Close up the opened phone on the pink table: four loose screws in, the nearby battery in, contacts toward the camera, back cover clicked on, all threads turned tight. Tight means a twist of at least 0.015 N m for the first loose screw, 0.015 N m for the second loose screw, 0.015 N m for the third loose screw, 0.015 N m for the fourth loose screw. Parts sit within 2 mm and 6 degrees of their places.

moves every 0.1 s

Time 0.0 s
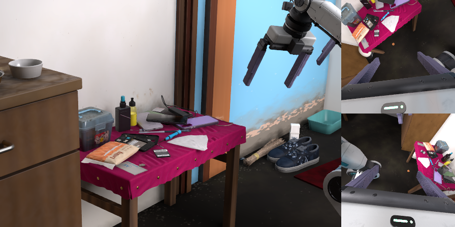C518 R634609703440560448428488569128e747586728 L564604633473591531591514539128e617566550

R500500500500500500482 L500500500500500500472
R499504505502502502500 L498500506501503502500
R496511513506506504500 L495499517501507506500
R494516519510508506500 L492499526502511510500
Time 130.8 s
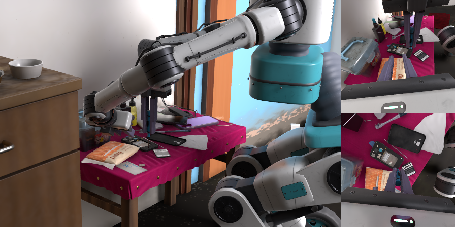C518 R481658676500600500586500449013e535591729 L464655667526557578595500468030e489576568

R502504500500560500500e506512495
R501504500500560500500
R501504500500560500500
R501504500500560500500
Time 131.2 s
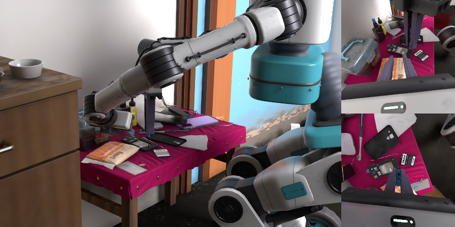C518 R481658676500600500514500401013e537596726 L464655667526557578595500468030e489576568

R501504500500560500500
R500503500499559499500
R500503500499559499500e507512488
R500503500500560500500
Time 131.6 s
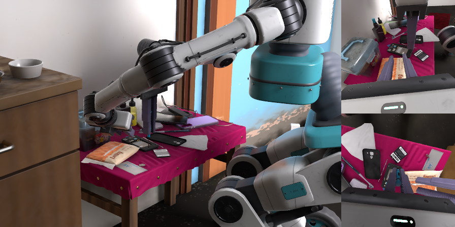C518 R481658676500600500432500427013e540602720 L464655667526557578595500468030e489576568

R500503500500560500500
R500503500500560500500
R500503500500552500500e507509486
R501499500500510500500
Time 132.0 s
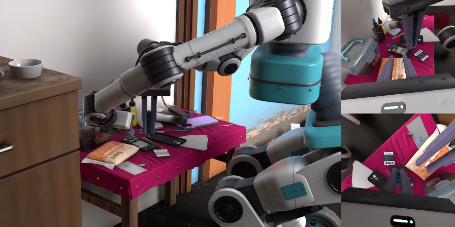C518 R481658675500600500400500504013e543607713 L464655667526557578595500468030e489576568

R501494500499466500500
R500494501499445500500
R501497500500441499500
R501500500500442500500e491486516
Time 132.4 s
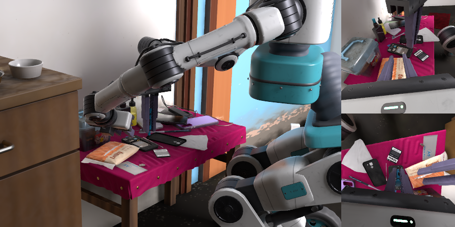C518 R481656675500600500421500439013e541603719 L464655667526557578595500468030e489576568

R501500501500442500500
R500500501500441500500
R500500501500445500500
R500500501500466499500
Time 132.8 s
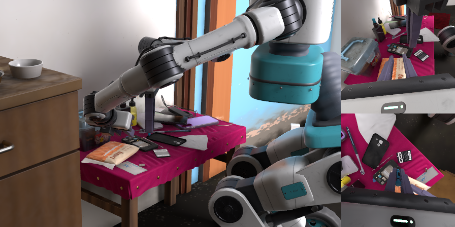C518 R481656676500600500495500400013e538597725 L464655667526557578595500468030e489576568

hold
R500499500500498500500
hold
hold
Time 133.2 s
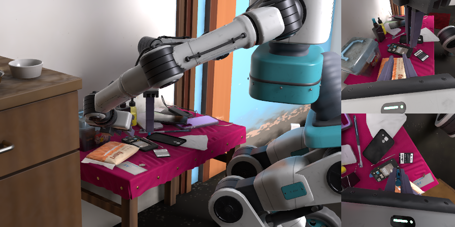C518 R481656676500600500506500400013e537596726 L464655667526557578595500468030e489576568

R500503500500501500500
R499506500
R499508500
R500507500500504500500
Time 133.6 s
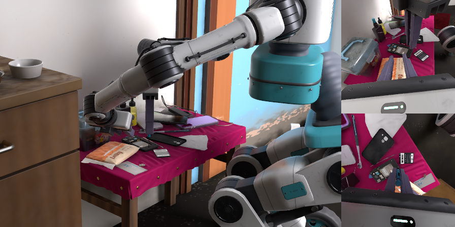C518 R481658676500600500505500400013e538597725 L464655667526557578595500468030e489576568

R500506499500525500500
R500506499500547500500
R500506499500557500500e508513490
R500506499499559501500e509513490
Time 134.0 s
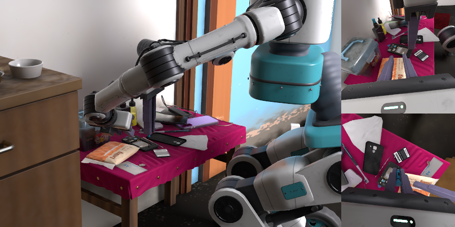C518 R481658676501600501449501414013e539600721 L464655667526557578595500468030e490576568

R499506499499559501500e510514488
R499506499500559500500e509514485
R499506499499559500500e510513484 Le497497501
R499506499499555501500e511513485
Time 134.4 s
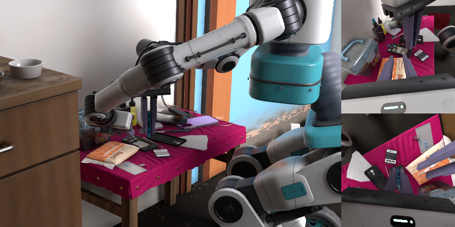C518 R481658675501600500401501485013e542605715 L464655667526557578595500468030e489576568

R500506499499535501500e508509491
R500506500500509501500
R500504500499478501500
R501502500499455500500
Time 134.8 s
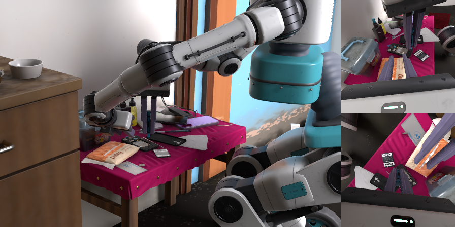C518 R481658675500600500400500500013e543606714 L464655667526557578595500468030e489575568

R501498500500447500500
R501495500500447500500
R500495501500448500500e492486516
R500497501499452500500e493487515
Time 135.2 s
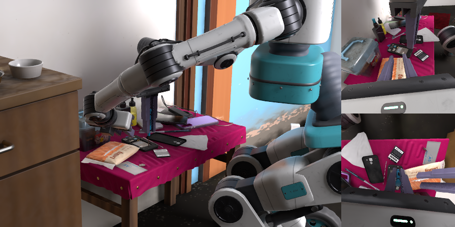C518 R481656675500600500431500428013e540601720 L463655667526557578595500468030e489575568

R500499501499471500500
R501500500500490500500
hold
hold
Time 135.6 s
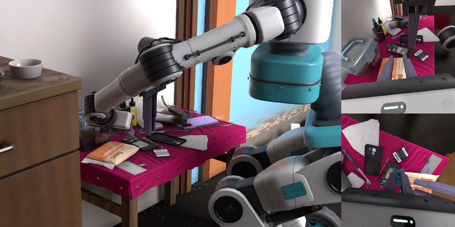C518 R481656676500600500452500412013e539600723 L464655667526557578595500468030e489575568

R499502500
R499505500
R500507500
R500508500500504500500
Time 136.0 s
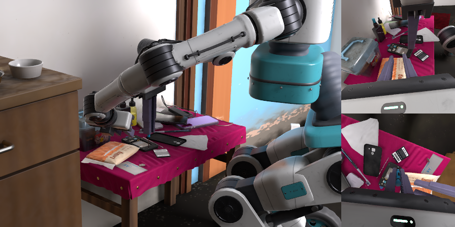C518 R481658676500600500452500412013e539600722 L464655667526557578595500468030e489575568

R500506499500523500500
R500506499500543500500
R500506499500553500500
R499506500499555500500e508512488
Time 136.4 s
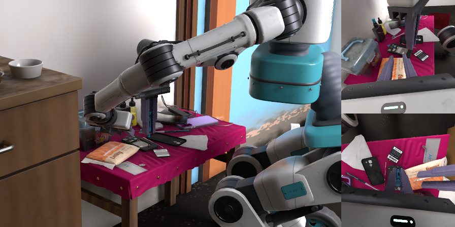C518 R481658675500600501414501450013e541603717 L464655667526557578595500468030e489575568

R499506500499555500500e508511488
R499506500499552501500e509511487
R500506500500533501500
R500506500500508501500
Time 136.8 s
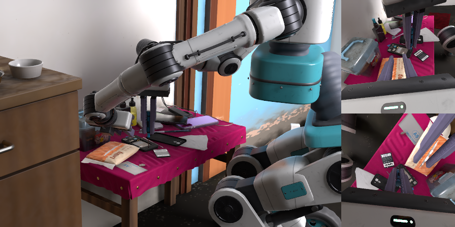C518 R480658675500600500401500515013e543606712 L464655667526557578595500468030e489575568

R501504500500478500500
R501502500499455500500
R501498500499447500500
R501495500499446500500
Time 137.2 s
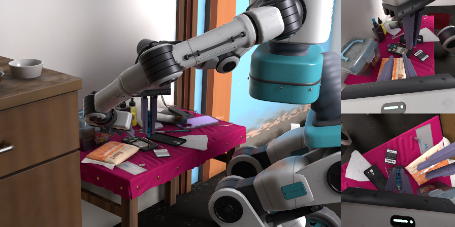C518 R481657675500600500407500462013e542604717 L464655667526557578595500468030e489575568

R501494501500447500500e491486517
R501497501500451500500
R500500501500470500500
R500500500500490500500
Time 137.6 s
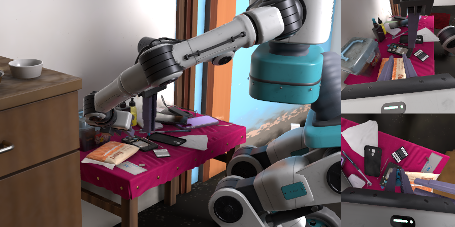C518 R481656675500600500450500413013e539600722 L464655667526557578595500468030e489575568

hold
hold
R501499501500492500500
R502498502500482499500
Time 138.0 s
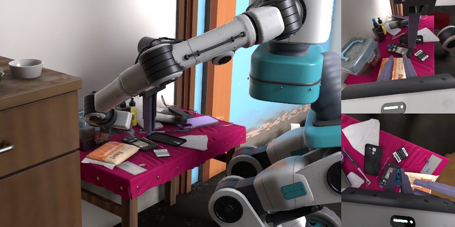C518 R481656676500600500456500410013e539599723 L463655667526557578595500468030e489575568

R503496504500469500500
R504495505500458500500
R505494506500452500500
R505494506500449499500
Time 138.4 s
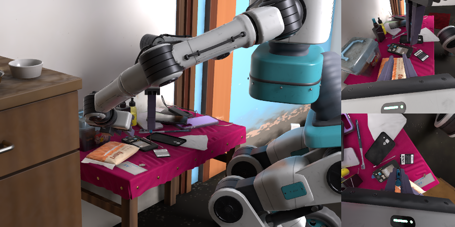C518 R483654678500600500513500401013e538596728 L464655667526557578595500468030e489575568

R506495507500448499500
R508496508500447500500
R509498510500447500500e501487520
R509500511500447500500e501487520
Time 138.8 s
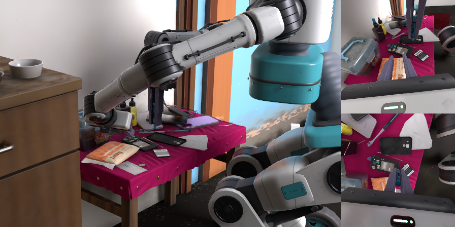C518 R486652681500600500581500441013e538590736 L464655667526557578595500468030e489575568

R510500511500447499500
R511500511500448499500
R511500512499448500500
R512502512499447500500
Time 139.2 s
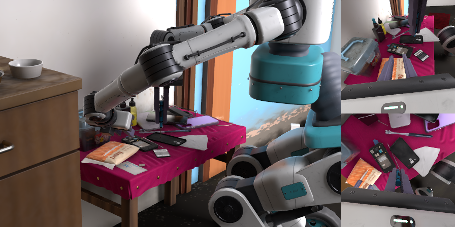C518 R491652686500600500599500517013e539586744 L464655667526557578595500468030e489575568

R513502512500447500500
R513502512500448500500
R513502513500450500500
R512504512500454500500
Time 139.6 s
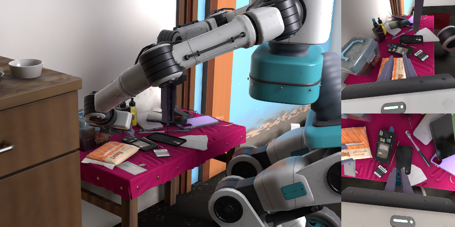C518 R497653692500600500557500582013e543582751 L464655667526557578595500468030e489575568

R509506509500464500500
R507507507500474499500
R505507504500483499500
R504508503500490500500
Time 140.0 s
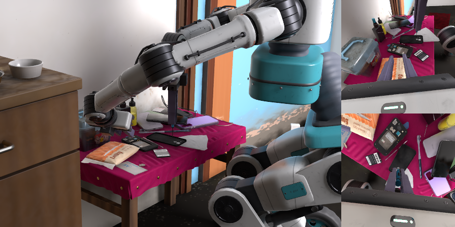C518 R500656695501600500518500598013e545580754 L464655667526557578595500468030e489575568

R502507502500494500500
R501504501500497500500
R500502500500499500500
hold
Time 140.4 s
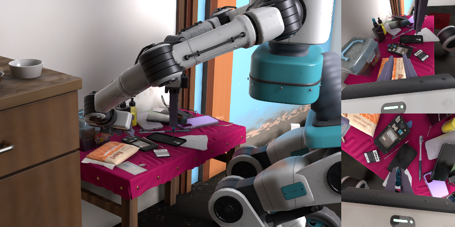C518 R501658695500600500512500599013e545581755 L464655667526557578595500468030e489575568

hold
hold
hold
R500496500
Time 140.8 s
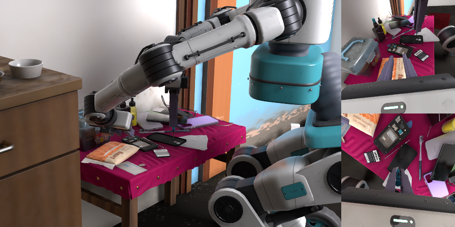C518 R501658695500600500512500599013e545581755 L464655667526557578595500468030e489575568

R499493499
R495490495
R490489490
R484491483
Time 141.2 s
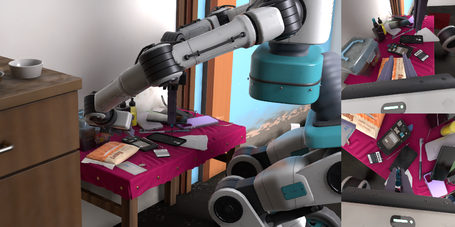C518 R499654693501600500512500599013e543580753 L464655667526557578595500468030e489575568

R478494477500499501500
R476497475
R477500476e481497473
R481503480
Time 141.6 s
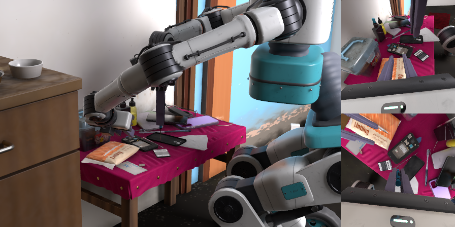C518 R489653683500600500511500599013e534579742 L463655667526557578595500468030e489575568

R486505485
R491505491
R495504495
hold
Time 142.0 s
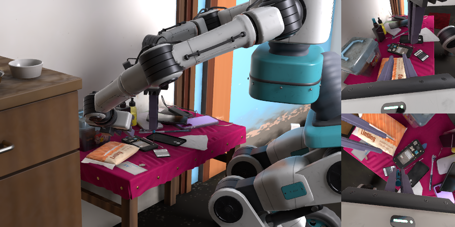C518 R484655678500600500511500599013e532579736 L464655667526557578595500468030e489575568

hold
hold
hold
R499502501
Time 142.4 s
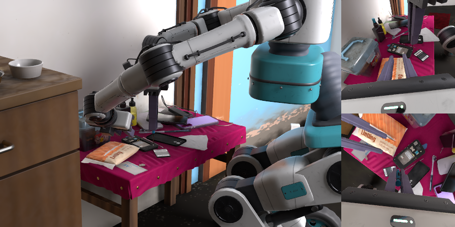C518 R484655678500600500511500599013e532580736 L464655667526557578595500468030e489575568

R499504503
R500504502
R500502501
hold
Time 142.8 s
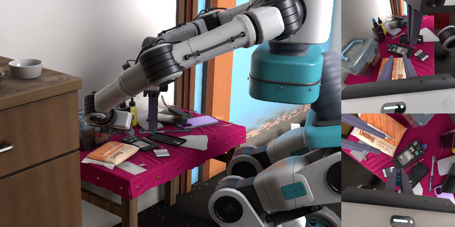C518 R484656679500600500511500599013e532580736 L464655667526557578595500468030e489575568

hold
R500502500
R500504500
hold
hold
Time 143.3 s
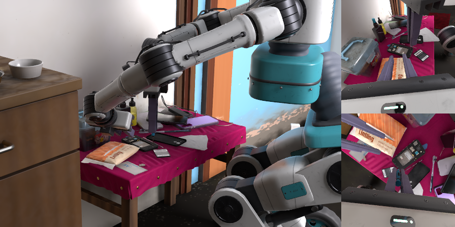C518 R484657679500600500511500599013e532580736 L464655667526557578595500468030e489575568

hold
R500502500
R500503500500504500500
R500503500500524500500
R500504501500546500500
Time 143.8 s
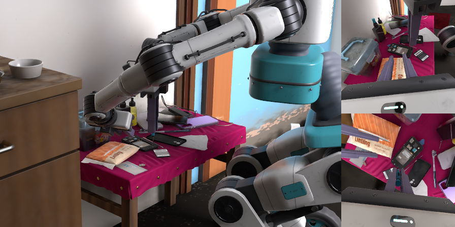C518 R484657679500600500535500593013e532581736 L464655667526557578595500468030e489575568

R500504501500556500500
R501504501500557500500
R501504501500557500500
R501504501500558500500e505511498
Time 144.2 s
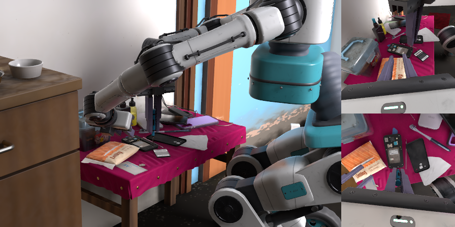C518 R484657679500600500594500534013e535586735 L464655667526557578595500468030e489575568

R501504500500558500500e505510497
R501504500500558500500
R501504500500558500500
R501504500500557500500
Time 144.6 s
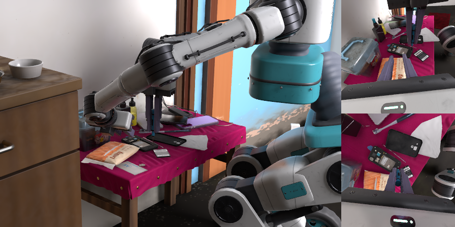C518 R484657679500600500587500450013e537591733 L464655667526557578595500468030e489575568

R501504500500557500500
R501504500500558500500
R501504499500558500500
R500504499500558500500
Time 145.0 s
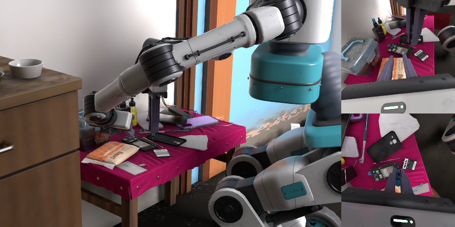C518 R485658679500600501518501402013e540597729 L464655667526557578595500468030e489575568

R500504500499558500500e508514491
R500504500499557500500e508513491
R500504500500557501500e509514489
R500504500500558501500
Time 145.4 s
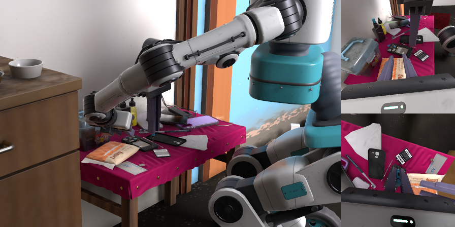C518 R485658679500600501437500422013e543603724 L464655667526557578595500468030e489575568

R500504500499558500500
R499504500499558500500
R500504500500558500500
R500503500500549500500
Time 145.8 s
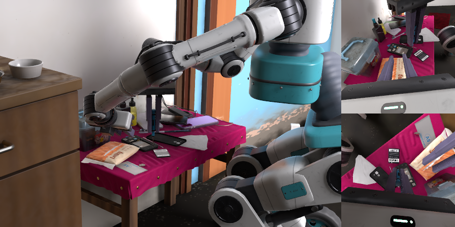C518 R484658678500600500400500496013e546609717 L464655667526557578595500468030e489575568

R500499500500508500500e501500500
R501495500500465500500
R500494501500446500500
R501497500500442500500
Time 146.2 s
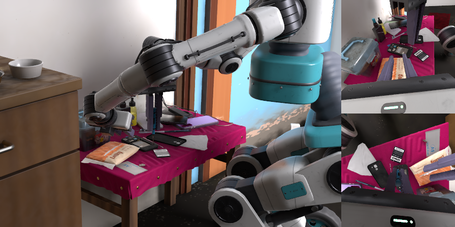C518 R484656679499600501414500449013e545606720 L463655667526557578595500468030e489575568

R501499500500441500500
R500500501500441499500
R500500501500442499500e490484516
R500500501500442499500
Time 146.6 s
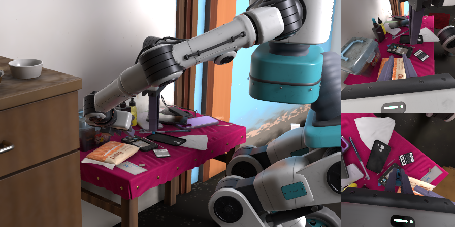C518 R485656679500600501486501401013e541600727 L464655667526557578595500468030e489575568

R500500501500441500500
R500500500500441500500
R500500500500441500500
R499499501500441499500
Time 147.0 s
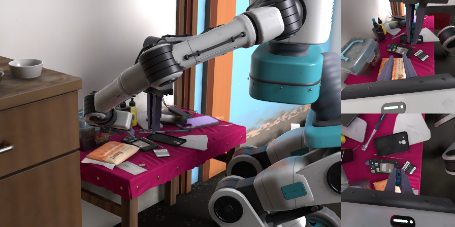C518 R485656679500600500569501428013e538594732 L464655667526557578595500468030e489575568

R499499501500441499500
R499500500500441500500
R499500500500442500500
R499500500500442500500
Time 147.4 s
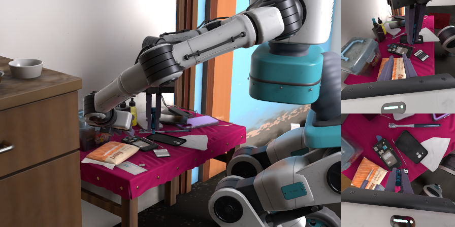C518 R484656679500600501600500509013e535589734 L464655667526557578595500468030e489575568

R499500500500441500500e494485506
R500500500500441500500
R499499499500441500500
R499500499499441500500
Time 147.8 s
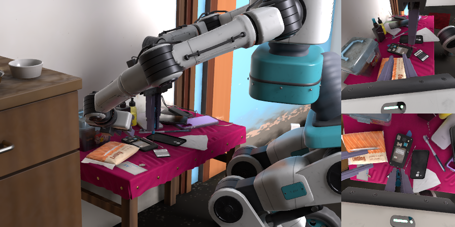C518 R484656679499600500555500583013e533583736 L464655667526557578595500468030e489575568

R500500499500441499500
R500500499500445500500
R500499499500466500500
R500500500500488500500
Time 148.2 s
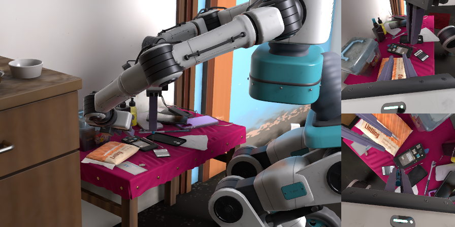C518 R484656679500600500494500600013e531579736 L464655667526557578595500468030e489575568

hold
hold
R500502500
R500505500
